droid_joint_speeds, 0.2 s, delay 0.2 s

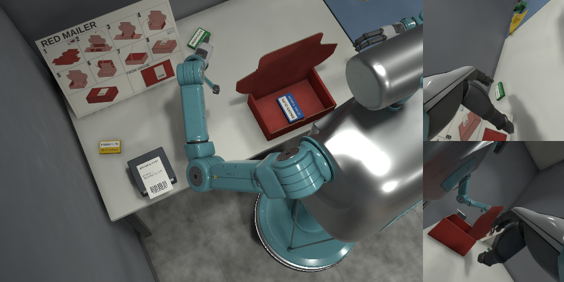R joints -23 53 14 104 144 -71 -101, 318 -282 917, 22 73 -64, 18 62 77, 68, tips 15 5 124, 21 88 125, 4 88 125. L joints 38 30 -23 98 52 -66 -29, 572 182 905, 27 -3 -96, -59 79 -19, 96, tips 15 12 123, 21 -105 125, 4 -106 125. Torso joints 301. Base. Camera -46 544 2122, 29 -19 -94, -54 -84 0

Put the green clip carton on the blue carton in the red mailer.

[-0.01, 0.00, 0.01, 0.01, 0.00, 0.00, 0.00, 0.29, 0.000, 0.000, 0.000, 0.000, 0.000, 0.000, 0.000, 0.000, 0.000, 0.00, 0.00, 0.00, 0.01, 0.00, 0.00, 0.00, 0.00, 0.000, 0.000, 0.000, 0.000, 0.000, 0.000, 0.000, 0.000, 0.000, 0.000, 0.120, 0.046, -0.25]
